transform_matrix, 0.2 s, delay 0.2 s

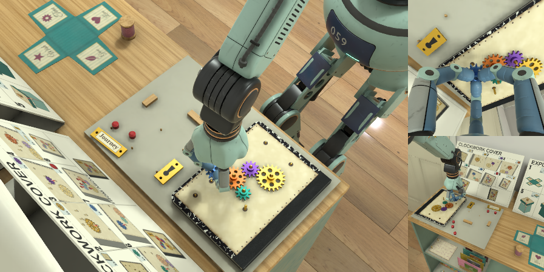R 537 122 861, 1 -1 -100, -55 84 -1, 8, tips 0 -12 132, 10 6 132, -11 7 132. Camera 839 442 1713, -33 -39 -86, -80 60 3
matrix: -0.837 -0.547 0.008 0.537 -0.547 0.837 -0.005 0.122 -0.004 -0.009 -1.000 0.861; gripper: 0.008; thumb: 0.000 -0.012 0.132; index: 0.010 0.006 0.132; middle: -0.011 0.007 0.132

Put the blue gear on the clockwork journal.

matrix: -0.794 -0.608 0.010 0.529 -0.608 0.794 -0.002 0.193 -0.007 -0.007 -1.000 0.856; gripper: 0.000; thumb: 0.000 -0.001 0.125; index: -0.004 -0.002 0.121; middle: 0.004 -0.002 0.120
